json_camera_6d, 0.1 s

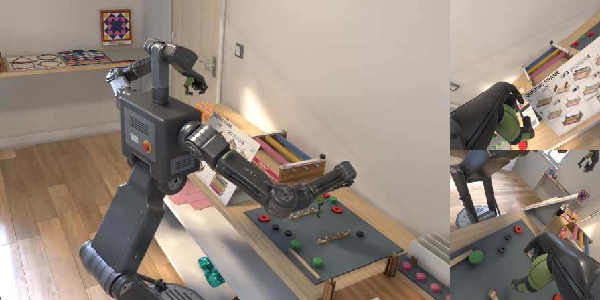R 317 224 1692, -6 90 43, -75 -32 57, 41, tips 15 5 125, 15 78 125, 6 44 74, -10 40 66, -22 39 59. L -135 -248 2053, -5 90 43, -89 15 -42, 16, tips 17 -26 107, 17 -69 108, 6 -44 74, -10 -40 66, -22 -39 60. Base. Camera 1857, 6 -90 -44
{"right": {"position": [0.317, 0.224, 1.692], "rotation": [-0.654, 0.296, -0.696, -0.754, -0.323, 0.572], "gripper": 0.041, "thumb": [0.015, 0.005, 0.125], "index": [0.015, 0.078, 0.125], "middle": [0.006, 0.044, 0.074], "ring": [-0.010, 0.040, 0.066], "little": [-0.022, 0.039, 0.059]}, "left": {"position": [-0.135, -0.248, 2.053], "rotation": [0.446, 0.411, -0.795, -0.893, 0.151, -0.423], "gripper": 0.016, "thumb": [0.017, -0.026, 0.107], "index": [0.017, -0.069, 0.108], "middle": [0.006, -0.044, 0.074], "ring": [-0.010, -0.040, 0.066], "little": [-0.022, -0.039, 0.060]}, "base": [0.000, 0.000, 0.000]}

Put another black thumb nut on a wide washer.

{"right": {"position": [0.279, 0.235, 1.719], "rotation": [-0.469, 0.365, -0.804, -0.882, -0.248, 0.402], "gripper": 0.030, "thumb": [0.015, 0.015, 0.125], "index": [0.015, 0.074, 0.125], "middle": [0.006, 0.044, 0.074], "ring": [-0.010, 0.040, 0.065], "little": [-0.021, 0.039, 0.059]}, "left": {"position": [-0.136, -0.248, 2.052], "rotation": [0.446, 0.410, -0.795, -0.893, 0.152, -0.423], "gripper": 0.016, "thumb": [0.017, -0.026, 0.107], "index": [0.017, -0.069, 0.108], "middle": [0.006, -0.044, 0.074], "ring": [-0.010, -0.040, 0.066], "little": [-0.021, -0.039, 0.059]}, "base": [0.000, 0.000, 0.000]}
